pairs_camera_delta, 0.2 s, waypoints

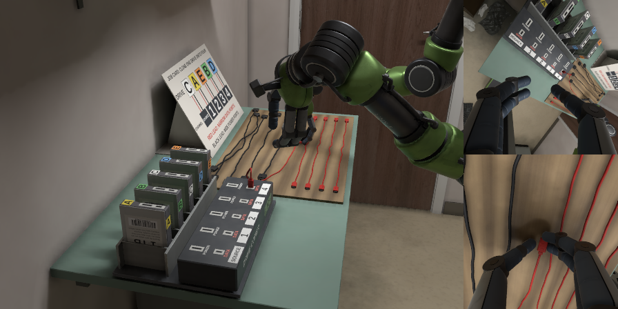R 221 -50 1659, 5 88 47, 100 -6 0, 12, tips 0 -16 145, 12 11 144, -12 16 147. L 88 -44 950, -18 70 69, -31 -71 63, 32, tips 0 25 146, 12 -24 146, -12 -24 147. Base. Camera 690, -2 -90 -43

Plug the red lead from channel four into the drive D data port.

R: position x=+1 y=+3 z=-1 rotation rx=-0.3 ry=+0.0 rz=-0.1 grip=+2 thumb thumb_x=+0 thumb_y=-3 thumb_z=+1 index index_x=+0 index_y=+0 index_z=+3 middle middle_x=+0 middle_y=+0 middle_z=+0 | L: position x=+0 y=+0 z=+0 rotation rx=+0.1 ry=+0.0 rz=+0.0 grip=+1 thumb thumb_x=+0 thumb_y=+0 thumb_z=+0 index index_x=+0 index_y=+0 index_z=+0 middle middle_x=+0 middle_y=+0 middle_z=+0
